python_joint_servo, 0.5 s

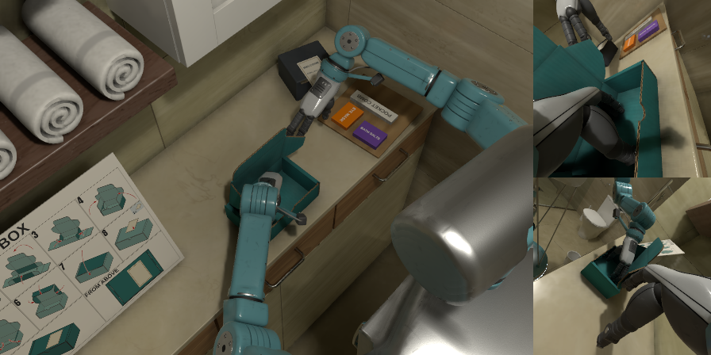R joints 59 35 -41 63 93 -84 -80, 550 -240 966, 10 10 -99, -2 100 9, 93, tips 15 -7 124, 19 99 126, 4 102 125. L joints 47 3 -55 76 32 -62 1, 509 -64 877, 4 3 -100, -63 78 0, 74, tips 15 -1 124, 20 -88 125, 4 -92 125. Torso joints 362. Base. Camera 30 366 2010, 40 -35 -84, -71 -71 -4
right.servo_j([1.035, 0.614, -0.707, 1.096, 1.620, -1.467, -1.397])
right.gripper.move(0.093)
right.move_thumb(0.015, -0.007, 0.124)
right.move_index(0.019, 0.099, 0.126)
right.move_middle(0.004, 0.102, 0.125)
left.servo_j([0.823, 0.051, -0.964, 1.331, 0.558, -1.091, 0.021])
left.gripper.move(0.074)
left.move_thumb(0.015, -0.001, 0.124)
left.move_index(0.020, -0.088, 0.125)
left.move_middle(0.004, -0.092, 0.125)
torso.move(0.362)
base.move(0.000, 0.000, 0.000)

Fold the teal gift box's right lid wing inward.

right.servo_j([0.943, 0.634, -0.696, 1.347, 1.563, -1.341, -1.268])
right.gripper.move(0.094)
right.move_thumb(0.015, -0.008, 0.125)
right.move_index(0.022, 0.102, 0.124)
right.move_middle(0.005, 0.102, 0.125)
left.servo_j([0.828, 0.035, -0.978, 1.276, 0.561, -1.098, 0.009])
left.gripper.move(0.079)
left.move_index(0.023, -0.098, 0.125)
